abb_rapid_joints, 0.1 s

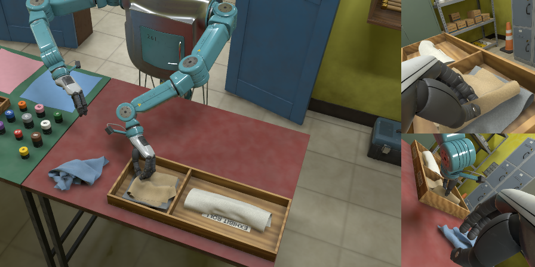R joints 90 55 -90 101 100 -21 -23, 586 -137 883, 25 34 -91, 52 74 42, 25, tips 15 27 124, 21 67 125, 4 67 125. L joints 93 3 -109 49 43 -83 148, 724 166 808, 51 5 -86, -17 -97 -15, 0, tips 16 -43 123, 21 -57 125, 4 -58 125. Torso joints 210. Base. Camera 1621 640 2025, -68 -20 -70, -34 94 6
T_ROB_R: MoveAbsJ [89.9,55.1,-90.3,101.4,100.4,-20.5,-22.5], vmax, fine, tool0;
T_ROB_R: g_MoveTo 25.3;
T_ROB_R: Set_thumb [14.8,26.8,124.5];
T_ROB_R: Set_index [21.4,67.0,125.4];
T_ROB_R: Set_middle [3.9,67.2,125.3];
T_ROB_L: MoveAbsJ [93.3,2.9,-109.3,48.9,42.7,-83.3,148.0], vmax, fine, tool0;
T_ROB_L: g_MoveTo 0.0;
T_ROB_L: Set_thumb [15.7,-42.8,122.9];
T_ROB_L: Set_index [21.3,-56.7,124.9];
T_ROB_L: Set_middle [4.5,-57.7,124.9];
Set_torso [210.0];
Set_base [0.0,0.0,0.0];

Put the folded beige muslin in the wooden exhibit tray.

T_ROB_R: MoveAbsJ [89.9,55.1,-90.3,101.3,100.6,-20.5,-22.6], vmax, fine, tool0;
T_ROB_R: g_MoveTo 25.0;
T_ROB_R: Set_thumb [15.0,27.3,124.5];
T_ROB_R: Set_index [21.4,66.4,125.4];
T_ROB_R: Set_middle [4.0,66.6,125.3];
T_ROB_L: MoveAbsJ [92.8,3.5,-107.4,48.1,44.2,-81.3,146.9], vmax, fine, tool0;
T_ROB_L: Set_thumb [17.2,-56.1,117.7];
T_ROB_L: Set_index [20.5,-46.4,120.8];
T_ROB_L: Set_middle [3.9,-53.0,122.7];
Set_base [0.0,-0.2,0.0];
